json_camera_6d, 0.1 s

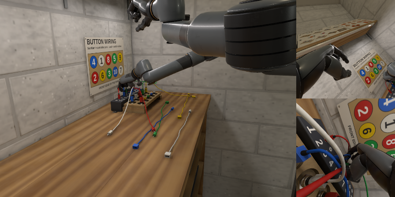R -131 -45 1258, -4 67 74, -97 -19 13, 0, tips 13 35 108, 25 56 110, 6 45 63, -14 43 56. L -42 -278 773, -44 38 81, 33 91 -25, 12, tips 16 -27 124, 25 -66 125, 6 -44 75, -13 -40 67. Base. Camera 1226, -2 -96 -27
{"right": {"position": [-0.131, -0.045, 1.258], "rotation": [-0.227, 0.720, -0.656, -0.973, -0.192, 0.126], "gripper": 0.000, "thumb": [0.013, 0.035, 0.108], "index": [0.025, 0.056, 0.110], "middle": [0.006, 0.045, 0.063], "ring": [-0.014, 0.043, 0.056]}, "left": {"position": [-0.042, -0.278, 0.773], "rotation": [0.833, -0.162, 0.529, 0.334, 0.909, -0.249], "gripper": 0.012, "thumb": [0.016, -0.027, 0.124], "index": [0.025, -0.066, 0.125], "middle": [0.006, -0.044, 0.075], "ring": [-0.013, -0.040, 0.067]}, "base": [0.000, 0.000, 0.000]}

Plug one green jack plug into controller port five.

{"right": {"position": [-0.131, -0.041, 1.253], "rotation": [-0.219, 0.671, -0.709, -0.975, -0.180, 0.132], "gripper": 0.000, "thumb": [0.020, 0.050, 0.100], "index": [0.024, 0.042, 0.100], "middle": [0.006, 0.045, 0.063], "ring": [-0.013, 0.042, 0.056]}, "left": {"position": [-0.042, -0.278, 0.772], "rotation": [0.833, -0.162, 0.529, 0.334, 0.909, -0.248], "gripper": 0.012, "thumb": [0.016, -0.027, 0.124], "index": [0.026, -0.066, 0.125], "middle": [0.006, -0.044, 0.076], "ring": [-0.013, -0.041, 0.067]}, "base": [0.000, 0.000, 0.000]}
